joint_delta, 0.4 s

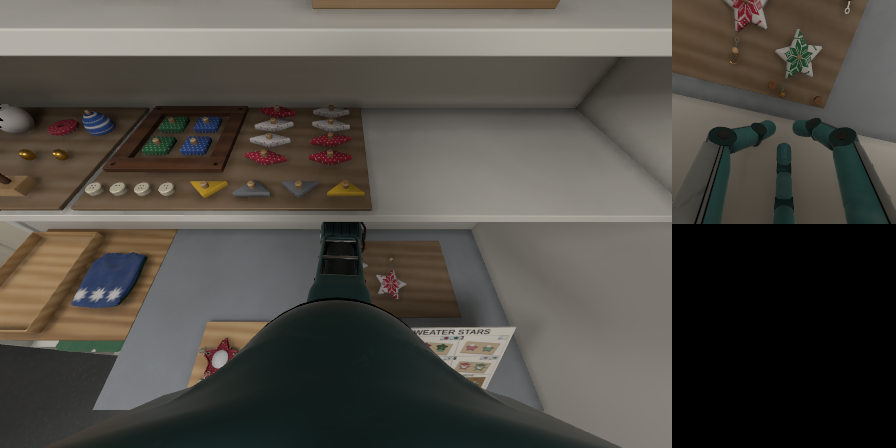R joints 2 51 46 -40 -105 -84, 611 -87 252, -1 0 -100, 27 96 0, 24, tips 0 -20 152, 18 10 153, -18 10 153. Torso joints 838. Base. Camera 102 0 922, 56 0 -83, 1 -100 0

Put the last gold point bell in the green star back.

R505536416509534541501t500500500i500500500m501500500 B500500500
